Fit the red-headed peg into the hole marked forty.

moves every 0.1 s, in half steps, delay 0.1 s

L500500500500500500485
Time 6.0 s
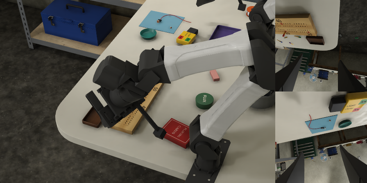C542 R541711605424558528464497407075 L471714465454572552428504431075

L500500502
L499498508500502500472
L501496538496504498500
L504492582492510495485
L512496623487512491500
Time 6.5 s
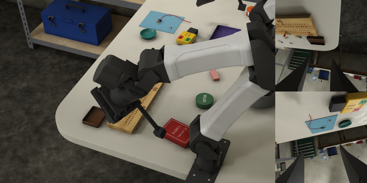C542 R541711605424558528464497407075 L472714467456573552426504433034

L512502641481506487500
L509510635477492488500
L508520621475478490500
L505526599476470494500
L499528576478466499500
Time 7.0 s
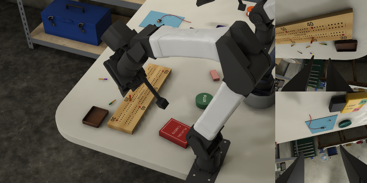C542 R541711605424558528464497407075 L479717493472584547418505443030

L492522558484470503500
L485516545488478503500
L482508533
hold
hold
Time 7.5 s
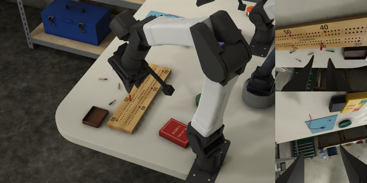C542 R541711605424558528464497407075 L481723501471589535424501435030

hold
L485494517502496504500
L489504519498500500500
L491518521494504494500
L488540523489504489500
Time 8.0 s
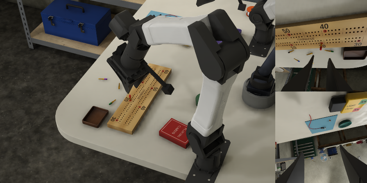C542 R541711605424558528464497407075 L481724502471590533425500434030

L486556523485504485500
L486556523485504485500
L487546521489504489500
L489524521494502494500
hold
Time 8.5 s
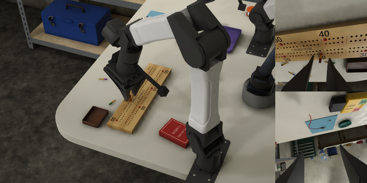C542 R541711605424558528464497407075 L480733503480595524425501434030

L491498515
L493496512
L495498508
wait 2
L497500508502502500470
hold
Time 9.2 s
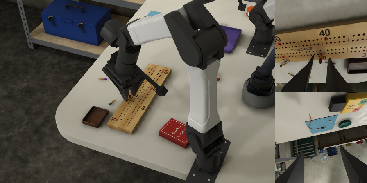C542 R541711605424558528464497407075 L479734504480595524425501434030

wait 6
L500492502502502502500
L502486496504500504500
L504476494506500506500
L505468492509500509500
L507462480511498509500
